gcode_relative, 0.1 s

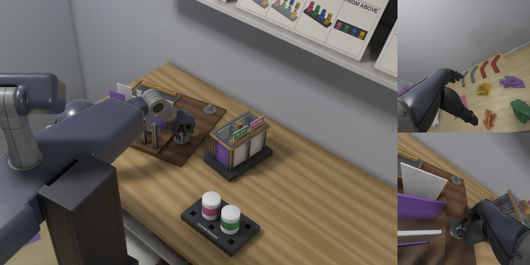R 111 -700 46, 0 0 -100, -41 -91 0, 3, tips 15 33 124, 16 58 125, 7 44 70, -10 40 62, -21 40 56. L 545 -43 337, 0 0 -100, -100 0 0, 96, tips 15 12 123, 21 -106 124, 4 -106 125, -13 -107 122, -28 -104 102. Base. Camera -668 465 1292, 39 -64 -66, -85 -53 1

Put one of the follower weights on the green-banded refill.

T1 G91 G1 X-13.6 Y10.1 Z8.3 A-0.1 B0.1 C-0.5 S0.0
T1 M100 (thumb) 0.8 1.1 0.2
T1 M100 (middle) 0.0 0.1 -1.7
T1 M100 (ring) 0.1 0.0 -1.6
